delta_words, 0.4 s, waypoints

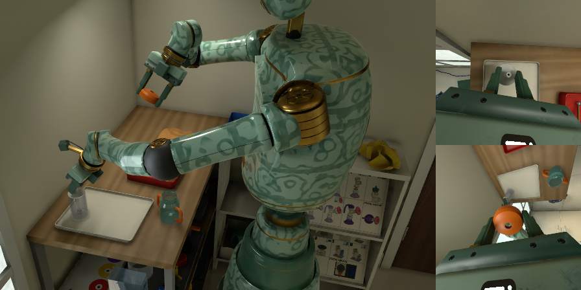R -174 537 1102, -50 84 -21, 84 41 -34, 56. L -386 787 985, -48 85 21, 39 0 92, 30. Base. Camera 909, 3 53 85, 100 -5 0

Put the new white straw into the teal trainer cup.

R right 0 close 16 L left 3 down 6 near 1 tipaway 0 B500500500
